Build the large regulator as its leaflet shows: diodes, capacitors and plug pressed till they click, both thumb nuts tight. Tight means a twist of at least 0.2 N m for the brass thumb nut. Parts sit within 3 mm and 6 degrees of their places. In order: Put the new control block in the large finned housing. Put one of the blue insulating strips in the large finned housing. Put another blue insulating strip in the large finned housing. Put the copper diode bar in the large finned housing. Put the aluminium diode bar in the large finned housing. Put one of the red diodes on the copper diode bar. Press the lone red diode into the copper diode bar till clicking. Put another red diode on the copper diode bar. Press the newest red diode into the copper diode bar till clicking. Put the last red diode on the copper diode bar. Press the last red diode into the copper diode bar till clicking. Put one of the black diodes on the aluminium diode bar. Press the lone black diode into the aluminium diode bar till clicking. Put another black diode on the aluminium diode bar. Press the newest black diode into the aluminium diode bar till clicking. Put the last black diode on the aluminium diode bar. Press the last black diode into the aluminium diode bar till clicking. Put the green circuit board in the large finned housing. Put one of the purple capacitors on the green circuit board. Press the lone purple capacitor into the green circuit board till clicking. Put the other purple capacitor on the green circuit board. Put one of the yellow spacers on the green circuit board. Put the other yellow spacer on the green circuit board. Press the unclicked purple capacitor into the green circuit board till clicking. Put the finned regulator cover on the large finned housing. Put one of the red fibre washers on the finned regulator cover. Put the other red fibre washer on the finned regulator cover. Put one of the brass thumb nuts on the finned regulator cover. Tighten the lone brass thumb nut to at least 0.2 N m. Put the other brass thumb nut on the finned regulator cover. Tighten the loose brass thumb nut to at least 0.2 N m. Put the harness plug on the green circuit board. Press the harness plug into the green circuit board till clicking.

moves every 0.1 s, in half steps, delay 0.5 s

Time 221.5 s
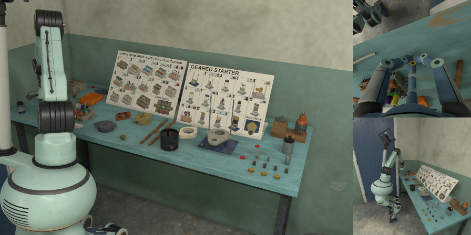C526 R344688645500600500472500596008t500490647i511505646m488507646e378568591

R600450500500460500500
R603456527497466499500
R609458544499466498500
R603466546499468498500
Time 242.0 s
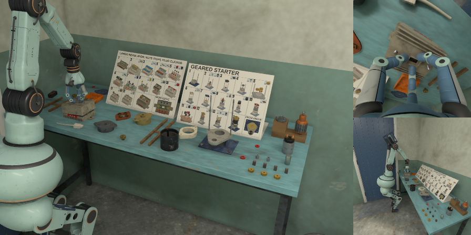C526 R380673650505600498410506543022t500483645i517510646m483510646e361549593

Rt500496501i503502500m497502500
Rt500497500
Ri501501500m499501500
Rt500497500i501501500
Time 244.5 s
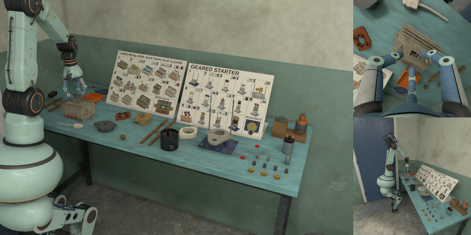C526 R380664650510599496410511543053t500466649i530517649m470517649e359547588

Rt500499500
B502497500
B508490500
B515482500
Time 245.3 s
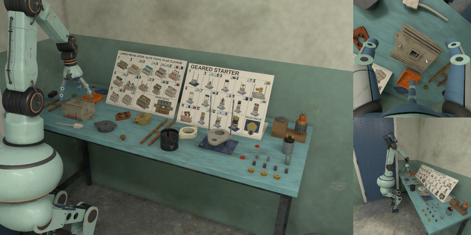C526 R380664650510599496410511543142t500418646i571541647m429541647e359547588

hold
hold
hold
hold
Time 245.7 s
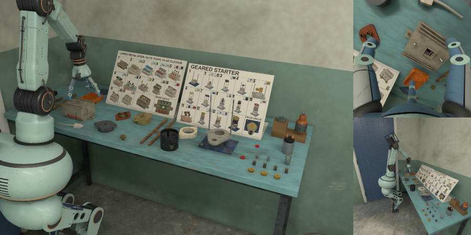C526 R390664653510599496410511543142t500418647i571541647m429541647e369547590

hold
R500488500
R499478503t500506500i495497500m505497500
R498480511500498500500t500512500i490494500m510494500
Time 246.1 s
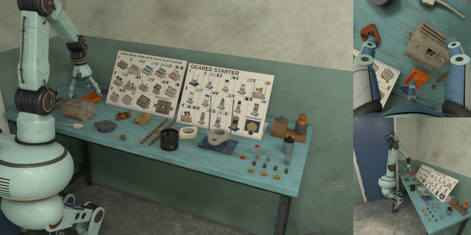C526 R391664653510599496410511543142t500418647i571541647m429541647e370547590

R496488524t500512500i490494500
R496500538501496502500t500510499i491495499m508495499
R494510549501492502500t500506499i491495499m509495499
R492514555501492502500t500505500i491495500m509495500
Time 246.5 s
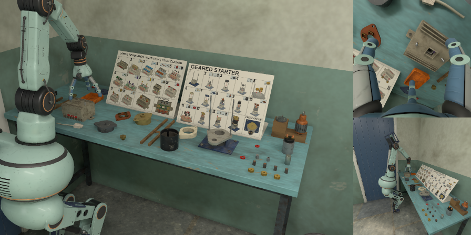C526 R391664653510599496410511543142t500418647i571541647m429541647e370547590

R492516558503492501500t500505500i490494500m510494500
R492516558503492501500t500507500i489494500m510494500
R492514555503492501500t500508500i490494500m510494500
R492514555503494501500t500508500i490494499m510494500
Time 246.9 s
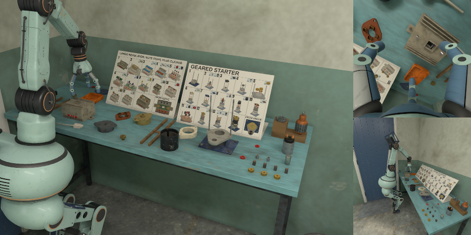C526 R390661658510599497409510541122t500431647i560534647m440535647e370548592

R492514555503494501500t500508500i490494495m510494496
R492516555504492502500t500508500i490494491m510494492
R492516555504492502500t500509500i488493487m511494488
R492514558503492501500t500512496i489494491m511494490
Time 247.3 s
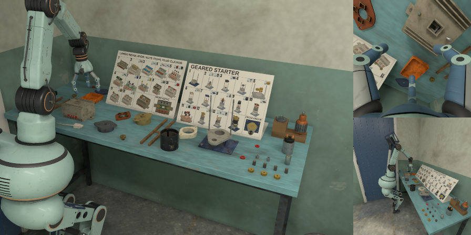C526 R388664670509600498407509535100t500438646i548528647m451528647e372551602

R493514556503492501500t500512493i490494495m510494494
R492516555503492501500t500512489i497498498m508495497
R492516555503492501500t500512490i496498499m502499499
R492514555503492501500t500510493m503498499
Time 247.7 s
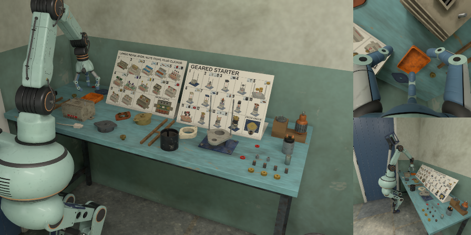C526 R387667681509600499405509531077t500447646i537521644m462522645e373555612

R493514556503494501500t500507497
R492516558503494501500t500505499
R491516556503492501500t500494503i498499499m503499499
R492514555503492501500t500498501i493496497m507496497
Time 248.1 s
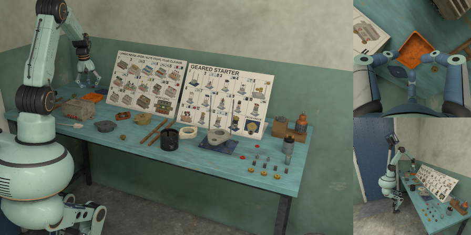C526 R385670695508600501403507525045t500463639i523513633m476514634e373561622

R492514555503492501500t500503499i499500500m500501500
R492516558503492501500i501501501m498501501
R492516558503492501500
R493514556503492501500
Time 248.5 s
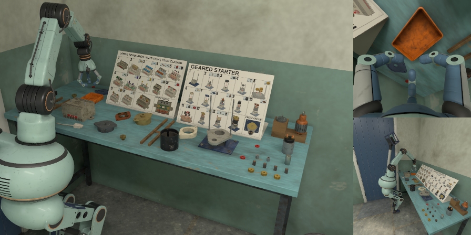C526 R383673707507600503402506520035t500474633i521512632m479512633e373567631

R492514555503492501500
R492516555504492500500
R492516558504494500500
R492516558503494501500
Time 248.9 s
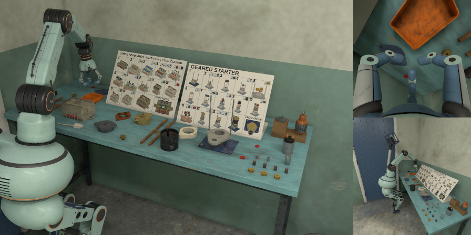C526 R381677719506600504401506514030t500474633i519511632m481511632e372575640

R493516556503492501500
R492514555503492501500
R492514555503492501500
R493518552503492501500
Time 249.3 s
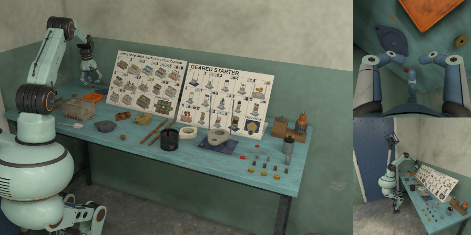C526 R379680731506600506400505508032t500476633i520512632m479512633e371585648

R495520544503494501500
R496524527
R499524510503500501500
R499516503
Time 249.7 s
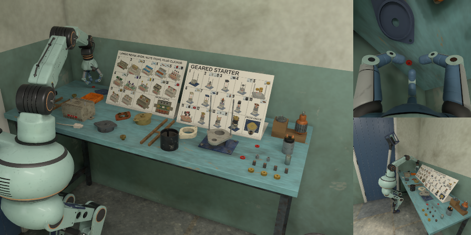C526 R377683744505600507400505503032t500476633i520512632m479512633e370598656

hold
hold
hold
R502510499
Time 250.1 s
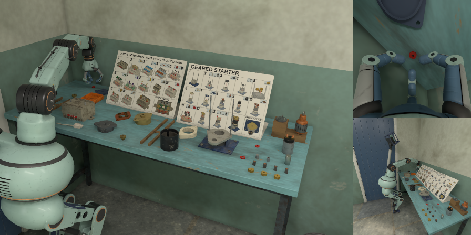C526 R376687753504600508400504498032t500476633i520512632m479512633e369614662

R502518499
R502522499
R502522496
R501514497
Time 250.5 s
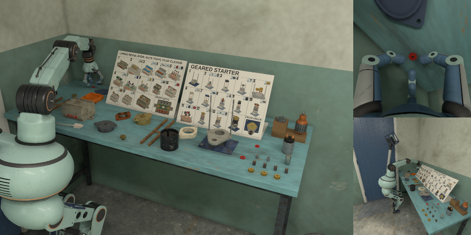C526 R375689753504599509400504499032t500476633i520512632m479512633e369614662

hold
Ri501500501
Rt500504500i497498501m504497500
hold
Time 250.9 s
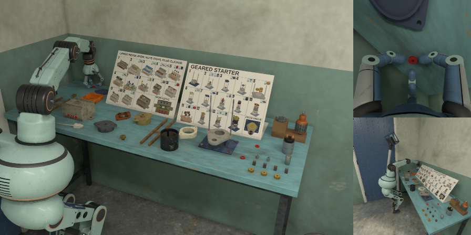C526 R376693753504599509400504499032t500476633i520512632m479512633e369615662

Rt500504500i496498501m505497500
Rt500504500i496498500m505498500
Ri496497500m505498500
Rt500503500i496497500m505498500
Rt500504500i496498500m505497500
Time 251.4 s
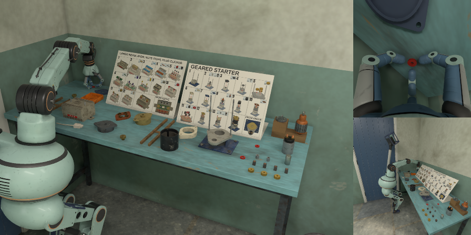C526 R376694753504599509400504499031t500477632i520512632m480512633e369615662

Rt500504500i496498500m505497500
Rt500500499i499500500m501499499
Rt500502498i497498497m504497496
Rt500503497i495497496m505497495
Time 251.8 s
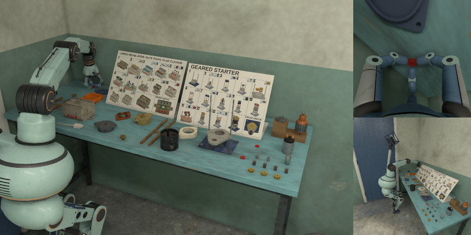C526 R376694753504599509400504499020t500481633i516509632m485509633e369615662

Rt500503498i496498497
Rm504498497
Ri497498498
Rt500502499m503498498
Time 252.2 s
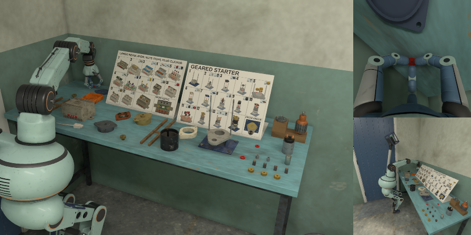C526 R376694753504599510400504499014t500484633i513507633m488507634e369615662

R500500500
R500492500
R500482500i498498499
R497476495
R492476484
R476476451
R459476417
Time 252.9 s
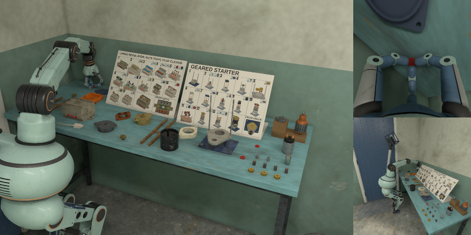C526 R376694753504599510400504499014t500483633i513507632m488507633e369615662

R448474393
R445476385t500503498i497498498
R444476386i496498497m504498498
R444476386
